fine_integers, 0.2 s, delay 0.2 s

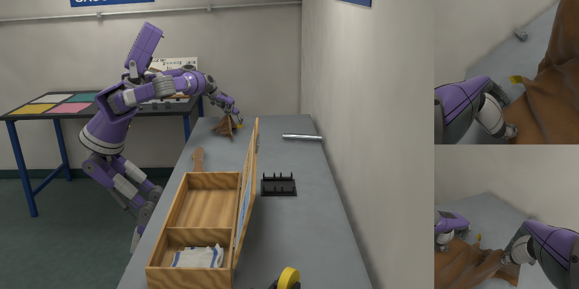R 592 -13 996, -3 17 -98, 99 14 0, 0, tips 14 43 126, 16 54 126, 7 45 63, -10 43 56. L 605 148 874, 0 0 -100, -100 0 0, 44, tips 15 -17 124, 21 -75 125, 4 -77 125, -12 -77 122. Base. Camera 795 -2041 1628, -12 92 -37, 99 11 -6
59186,-1309,99596,-19652,-22674,-1696,0,1416,4251,12553,1615,5421,12635,654,4535,6264,-985,4256,5574,60542,14779,87447,-22213,22213,15,4411,1516,-1678,12434,2120,-7527,12522,432,-7652,12500,-1240,-7708,12175,0,0,0

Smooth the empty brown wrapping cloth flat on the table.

59224,-1305,99585,-19649,-22646,-1720,0,1922,7751,10853,2350,1864,10739,658,4451,6314,-983,4213,5579,60213,14836,87147,-22225,22223,74,3427,1515,-2185,12434,2120,-7134,12519,432,-7152,12501,-1239,-7065,12177,-1,-11,-1
